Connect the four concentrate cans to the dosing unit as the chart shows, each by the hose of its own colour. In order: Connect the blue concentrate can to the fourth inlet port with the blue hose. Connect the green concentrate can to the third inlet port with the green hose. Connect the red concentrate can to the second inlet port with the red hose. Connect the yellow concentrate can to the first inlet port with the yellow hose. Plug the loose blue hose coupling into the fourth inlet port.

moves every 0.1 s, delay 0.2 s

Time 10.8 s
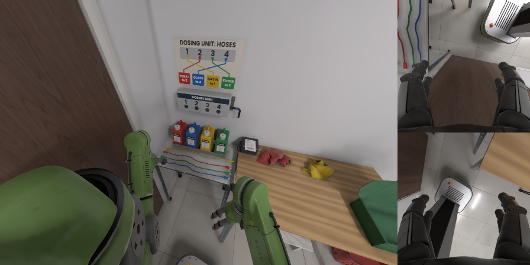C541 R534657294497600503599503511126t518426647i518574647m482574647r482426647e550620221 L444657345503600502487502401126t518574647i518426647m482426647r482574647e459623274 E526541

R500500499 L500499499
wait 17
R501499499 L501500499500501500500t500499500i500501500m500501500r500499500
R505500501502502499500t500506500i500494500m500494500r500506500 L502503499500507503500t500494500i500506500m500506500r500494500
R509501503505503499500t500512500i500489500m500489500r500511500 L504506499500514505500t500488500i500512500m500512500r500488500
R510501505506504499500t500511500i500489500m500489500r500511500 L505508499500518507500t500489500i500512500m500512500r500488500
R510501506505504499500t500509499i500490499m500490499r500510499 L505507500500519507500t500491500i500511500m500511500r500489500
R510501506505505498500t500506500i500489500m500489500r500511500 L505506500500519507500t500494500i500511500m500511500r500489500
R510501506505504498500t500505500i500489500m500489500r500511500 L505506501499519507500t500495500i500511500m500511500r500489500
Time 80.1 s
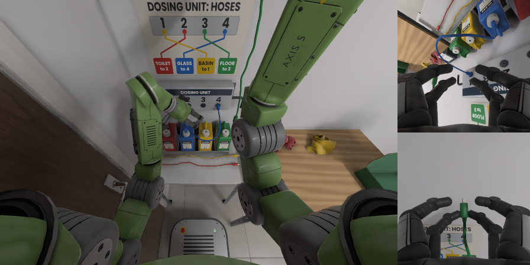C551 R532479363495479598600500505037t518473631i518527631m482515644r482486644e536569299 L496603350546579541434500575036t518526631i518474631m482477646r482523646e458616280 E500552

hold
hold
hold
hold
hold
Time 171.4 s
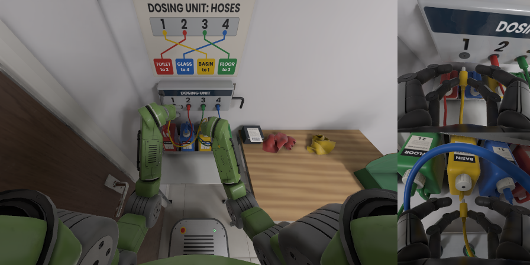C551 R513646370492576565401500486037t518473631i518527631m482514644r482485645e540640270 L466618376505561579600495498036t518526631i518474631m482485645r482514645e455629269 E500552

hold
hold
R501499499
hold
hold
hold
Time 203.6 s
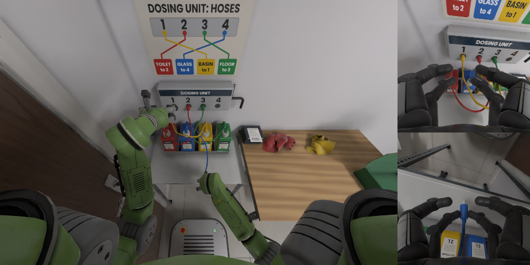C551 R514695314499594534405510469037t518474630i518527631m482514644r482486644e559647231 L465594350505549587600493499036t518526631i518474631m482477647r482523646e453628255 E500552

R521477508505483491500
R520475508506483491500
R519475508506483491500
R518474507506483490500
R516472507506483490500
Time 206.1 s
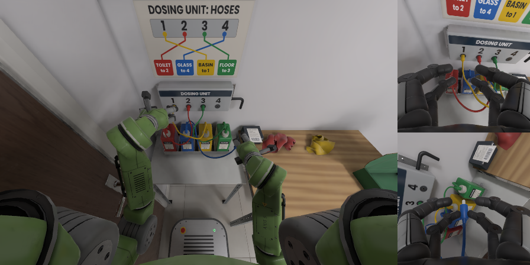C551 R547625331505561579547568444037t518474630i518527631m482514644r482487644e552638225 L465594350505549587600493499036t518526631i518474631m482477647r482523646e453629255 E500552

R493481514505487485500
R492482515505487485500
R491483517504488485500
R489484519504488485500
R488487521503487485500
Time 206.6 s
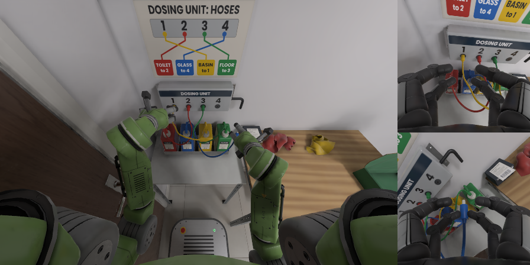C551 R544615338502554584575555463037t518474630i518527631m482514644r482487644e551637233 L465594350505549587600493499036t518526631i518474631m482477647r482523646e453629255 E500552

R486490524501487485500
R483495528499487485500
R480500532497488485500
R479507536496489487500
R479512538494490489500
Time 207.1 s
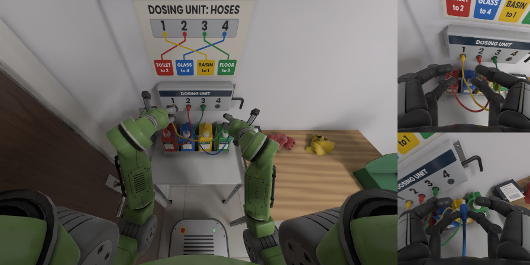C551 R538610350498552586593533483037t518474630i518527631m482514644r482487644e549635247 L465594350505549587600493499036t518526631i518474631m482477647r482523646e453629255 E500552

R483515539494491491500
R487515537496493493500
R492514531498496496500
R496512523499498499500
R499506512
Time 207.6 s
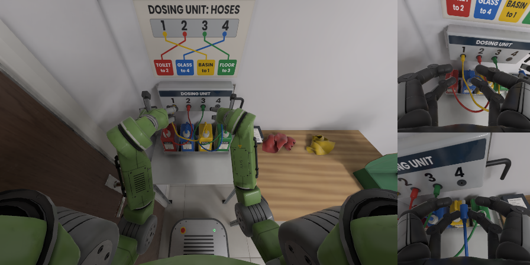C551 R528616370495560580599513497037t518474630i518527631m482514644r482487644e545631265 L465595349504549587600493499036t518526631i518474631m482477647r482523646e453629254 E500552

R500503503
R501500499
hold
hold
hold
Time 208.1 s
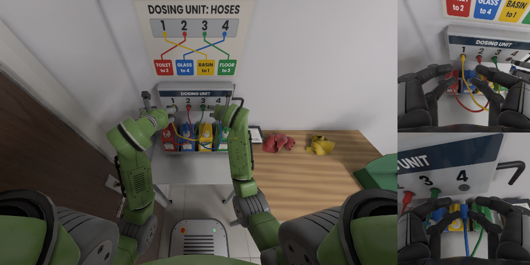C551 R527619376494561579599512499037t518474630i518527631m482514644r482487644e544630269 L465594349505549587600493499036t518526631i518474631m482477647r482523646e453629254 E500552

hold
hold
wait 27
R500500505499501501500
R501500512499502502500
R501500514499502502500
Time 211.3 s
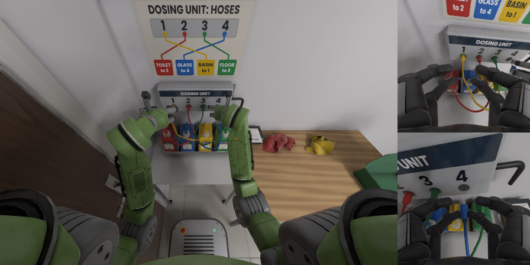C551 R527619376494561579599512499037t518474630i518527631m482514644r482487644e544630269 L465594349505549587600493499036t518526631i518474631m482477647r482523646e453629254 E500552

R501500512499501502500
R500499509
R500498507500501501500
R500499503
R500499500500500500500
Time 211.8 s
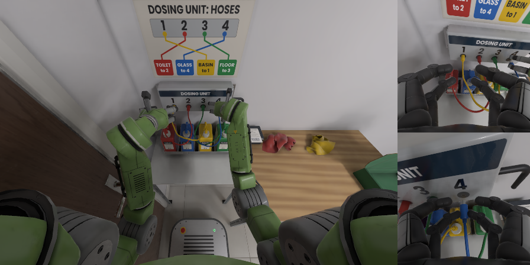C551 R528620383494563578599515496037t518474630i518527631m482514644r482487644e543628275 L465595349505549587600493499036t518526631i518474631m482477647r482523646e453629254 E500552

hold
R501499499
hold
hold
hold
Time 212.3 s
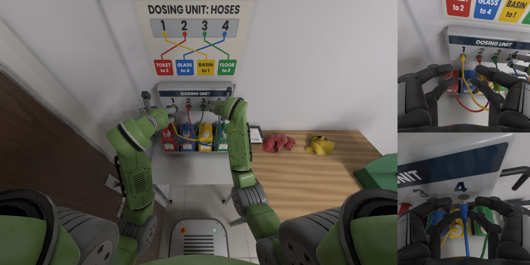C551 R528620384494563578599515496037t518474630i518527631m482514644r482487644e543628276 L465594349505549587600493499036t518526631i518474631m482477647r482523646e453629254 E500552

R501499500
R501498502
R501499503
R500499503
R500499503
R500499504
R500500504
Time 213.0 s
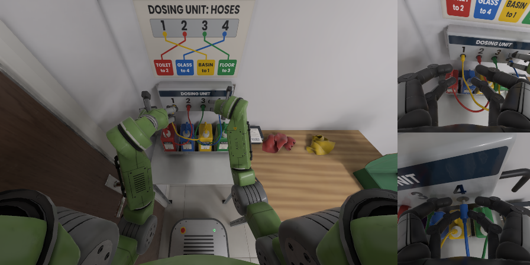C551 R528620385494563578599515496037t518474630i518527631m482514644r482487644e543628277 L465594349505549587600493499036t518526631i518474631m482477647r482523646e453629254 E500552

R500499504
R500499503
hold
hold
R500500504
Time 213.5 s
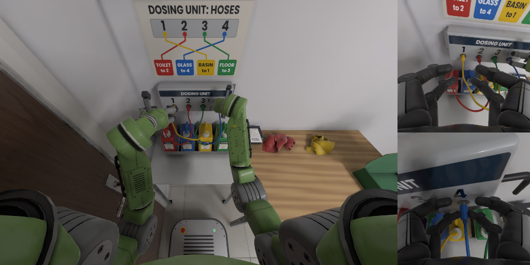C551 R528619388494563578599515496037t518474630i518527631m482514644r482487644e543627279 L465594350505549587600493499036t518526631i518474631m482477647r482523646e453629255 E500552

R500500506
hold
hold
R501500501
R501500500
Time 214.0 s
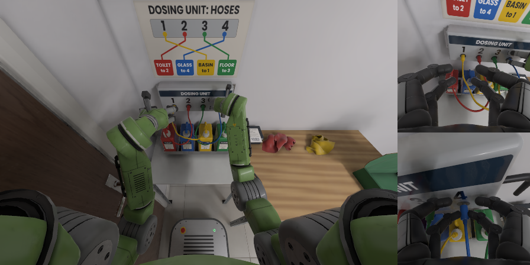C551 R528619389494563577599515496037t518474630i518527631m482514644r482488643e543627280 L465594350505549587600493499036t518526631i518474631m482477647r482523646e453629255 E500552

R500500500
hold
hold
Rm500502499r500497499
Rm500509499r500491498
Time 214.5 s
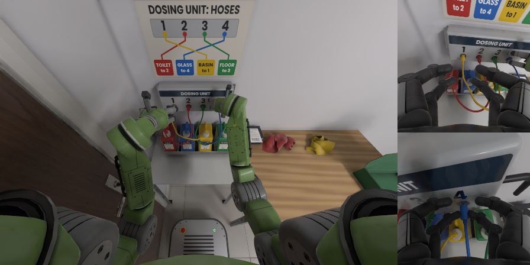C551 R528620388494563577599515496037t518474630i518527631m482514644r482487643e543627280 L465594350505549587600493499036t518526631i518474631m482477647r482523646e453629255 E500552

Rm500508498
R500499499m500509498r500491498
Rm500506501r500493502
Rm500502503r500497504
Rm500498503r500502503
Rm500497503r500502503
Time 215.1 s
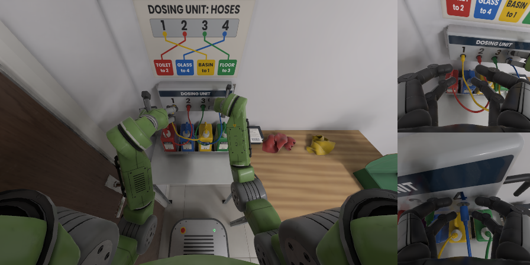C551 R528620388494563578599515496037t518474630i518527631m482524642r482477641e543627279 L465595349505549587600493499036t518526631i518474631m482477647r482523646e453629254 E500552

hold
Rr500500502
hold
hold
hold
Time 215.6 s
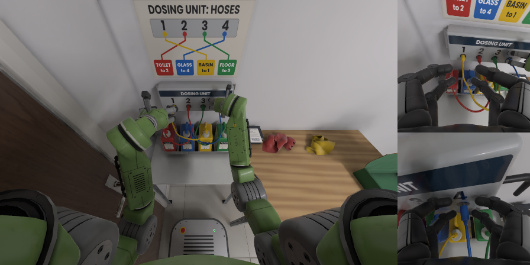C551 R528620388494563578599515496037t518474630i518527631m482523646r482477646e543627279 L465595349505549587600493499036t518526631i518474631m482477647r482523646e453629254 E500552

hold
hold
R500499498
hold
hold
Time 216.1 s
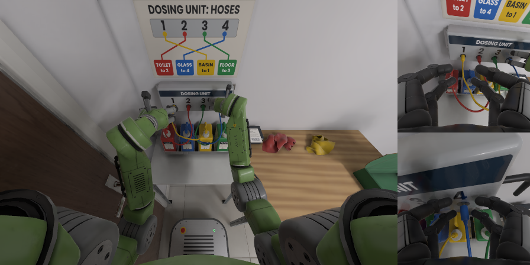C551 R528619388494563578599515496037t518474630i518527631m482523647r482477647e543627279 L465594349505549587600493499036t518526631i518474631m482477647r482523646e453629254 E500552

hold
R501500494500499499500
R501500490500498498500
R501499487501498498500
R500499488501498498500
R500500492
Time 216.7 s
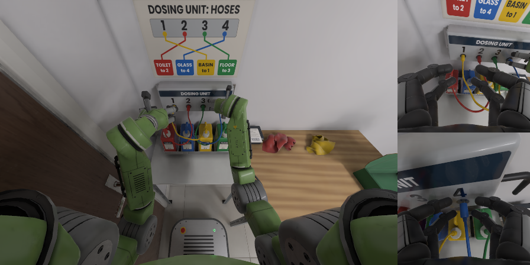C551 R528620386494563578599514497037t518474630i518527631m482523647r482477647e543627277 L465595349505549587600493499036t518526631i518474631m482477647r482523646e453629254 E500552

hold
hold
hold
hold
Rm500490500r500508500
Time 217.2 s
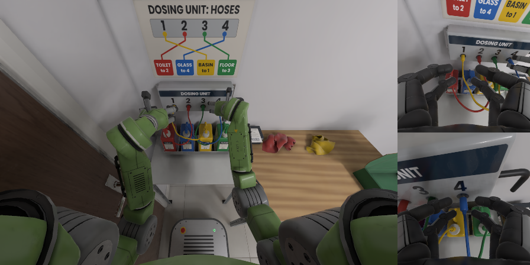C551 R528620383493562578599512499037t518474630i518527631m482523647r482477647e544628275 L465594349505549587600493499036t518526631i518474631m482477647r482523646e453629255 E500552

Rm500490501r500510501
Rm500490501r500510501
Rm500491500r500510500
Rm500494499r500507499
Rm500494498r500505499
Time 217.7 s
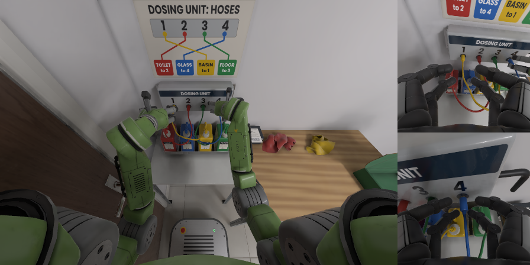C551 R528620383493562578599512499037t518474630i518527631m482514648r482485648e544628275 L465594349505549587600493499036t518526631i518474631m482477647r482523646e453629254 E500552

Rm500491497r500507498
R500499499m500488495r500510496
Rm500486494r500513495
Rm500484493r500515494
Rm500483492r500517492
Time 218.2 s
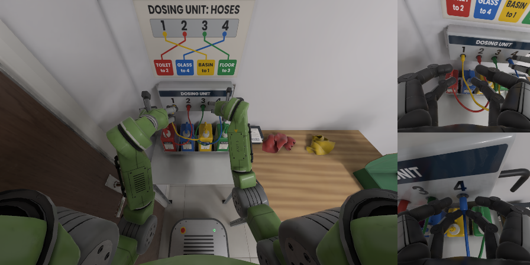C551 R528620383493562578599512499037t518474630i518527631m482510647r482489648e544628275 L465594349505549587600493499036t518526631i518474631m482477647r482523646e453629254 E500552

Rm500482491r500518491
hold
R500500502
R499501504
R499501507500500500500m500497499r500503499
R499500509m500495499r500505499
R500500511m500493498r500507498
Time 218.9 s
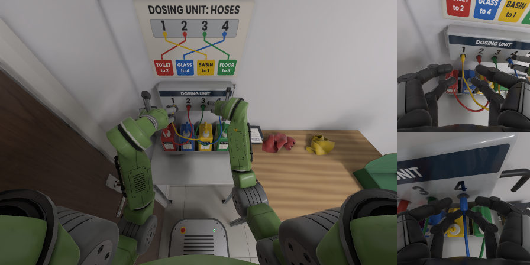C551 R528620384493563578599512499037t518474630i518527631m482510647r482490647e544628276 L465594350505549587600493499036t518526631i518474631m482477647r482523646e453629255 E500552

R500502512m500490497r500509497
R500503513m500488497r500511497
R500503512m500486496r500512496
R501503512
hold
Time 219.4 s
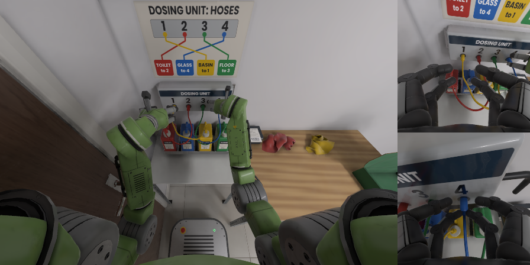C551 R528620387493563577599512499037t518474630i518527631m482511647r482490647e543627280 L465594350505549587600493499036t518526631i518474631m482477647r482523646e453629256 E500552

R501501512
R501499511
R500500507
R500501502
R500501501
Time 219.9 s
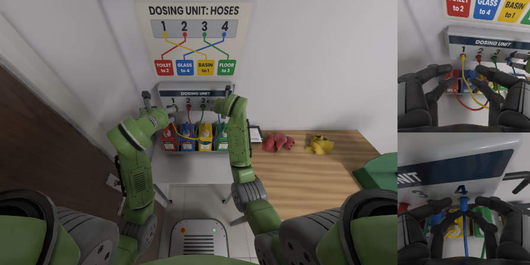C551 R528620387493564576599512499037t518474630i518527631m482510647r482489647e543627281 L465594350505549587600493499036t518526631i518474631m482477647r482523646e453629257 E500552

hold
hold
hold
R500501501
R500501499
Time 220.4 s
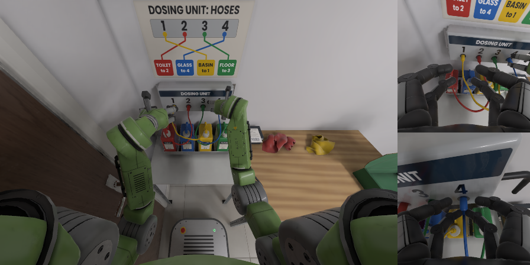C551 R528620385493563577599512499037t518474630i518527631m482510648r482489648e543628278 L465594350505549587600493499036t518526631i518474631m482477647r482523646e453629255 E500552

R500501497m500498498r500504498
R500501496m500497497r500506497
R500501496r500509495
R500500496m500495496r500511494
Rm500492496r500513494
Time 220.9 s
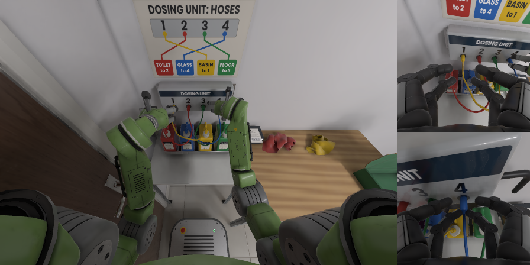C551 R528620384493563578599512499037t518474630i518527631m482510647r482489647e544628276 L465595349505549587600493499036t518526631i518474631m482477647r482523646e453629254 E500552

Rm500489495r500514494
Rm500504498r500498498
Rm500509498r500491498
hold
Rm500512501r500489500
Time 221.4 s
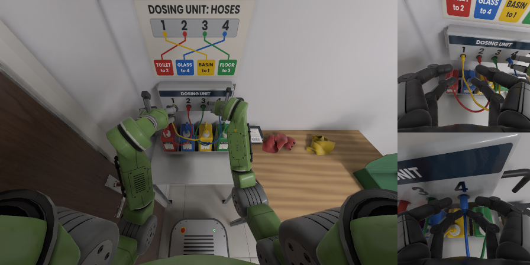C551 R528620384493563578599512499037t518474630i518527631m482512645r482490645e544628275 L466594349505549587600493499036t518526631i518474631m482477647r482523646e453629254 E500552

Rm500507502r500490502
Rm500504502r500494502
Rm500500501
Rr500500501
hold
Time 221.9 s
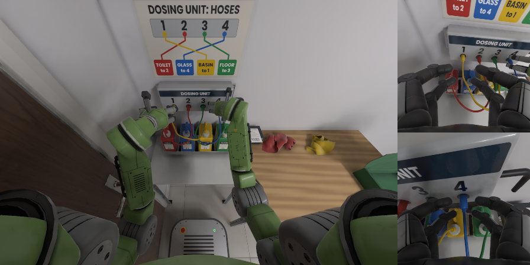C551 R528620384493563578599512499037t518474630i518527631m482524646r482477646e544628275 L465594349505549587600493499036t518526631i518474631m482477647r482523646e453629254 E500552

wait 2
R500499499
hold
R500498498
R501491492
R502484484
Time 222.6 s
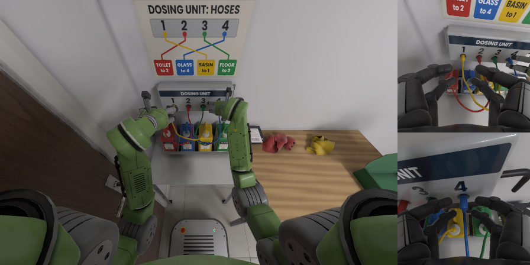C551 R528620384493563578599512499037t518474630i518527631m482523646r482477647e544628275 L465594349505549587600493499036t518526631i518474631m482477647r482523646e453629254 E500552

R502477474
R503473467
R503471462502500500500
R504472459504500500500
R504473458505500501500
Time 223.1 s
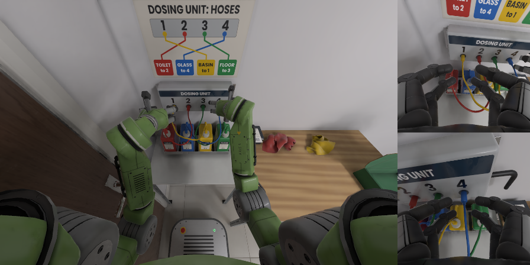C551 R529612374493562578599512499037t518474630i518527631m482523646r482477647e544627272 L465594349505549587600493499036t518526631i518474631m482477647r482523646e453629254 E500552

R504474459506500501500
R503476462506500500500
R503479466505500500500
R502487479503500500500
R501495492
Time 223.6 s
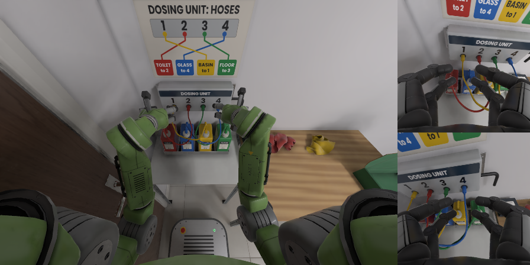C551 R530598355493554584599513500037t518474630i518527631m482523646r482477647e546627260 L465594350505549587600493499036t518526631i518474631m482477647r482523646e453629255 E500552

hold
hold
hold
R500499498
hold
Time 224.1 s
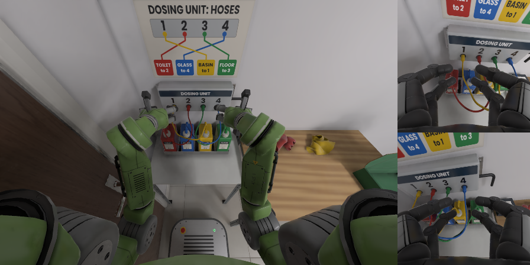C551 R531595350493552585599513501037t518474630i518527631m482523646r482477647e546627257 L465595350505549587600493499036t518526631i518474631m482477647r482523646e453629255 E500552

hold
hold
hold
hold
hold
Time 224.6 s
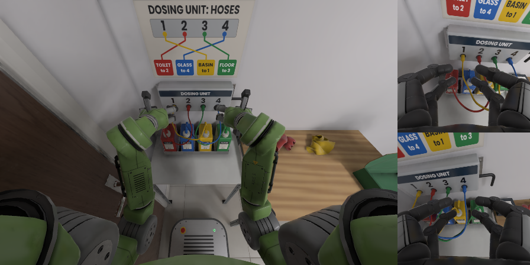C551 R531595349493552585599513501037t518474630i518527631m482523646r482477647e546627257 L465594350505549587600493499036t518526631i518474631m482477647r482523646e453629255 E500552

hold
hold
hold
hold
hold
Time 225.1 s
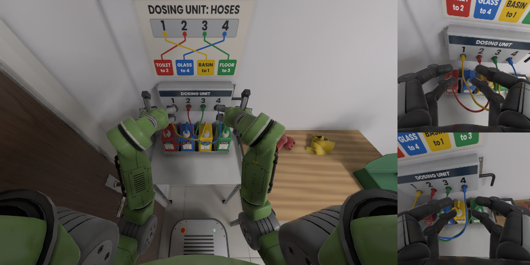C551 R531595349493552585599513501037t518474630i518527631m482523646r482477647e546627257 L465594350505549587600493499036t518526631i518474631m482477647r482523646e453629255 E500552

done
